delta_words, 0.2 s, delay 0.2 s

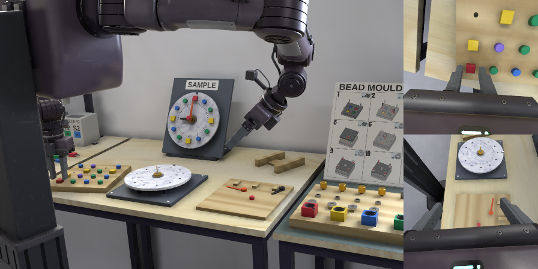R 70 382 1296, -64 72 27, 40 0 92, 110. L -483 528 1513, 0 100 0, 97 0 -25, 30. Base. Camera 571, -2 27 96, 100 7 0

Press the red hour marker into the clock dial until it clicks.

R right 0 L down 9 B500500500
